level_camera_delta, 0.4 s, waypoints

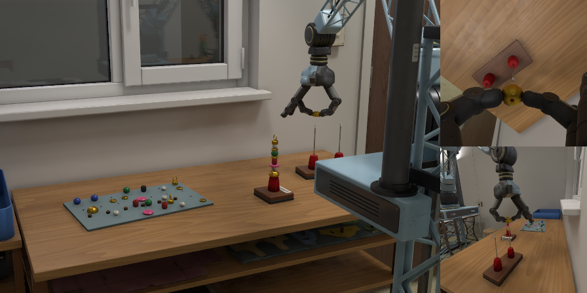R 336 408 1942, -1 100 0, -92 0 40, 26, tips 0 -27 158, 30 107 171, 0 22 160, -30 101 174. Base. Camera 629, 0 26 97, 100 0 0

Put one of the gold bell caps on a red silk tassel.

R496527495500501500485t500504499i500501499m500495498r500500500
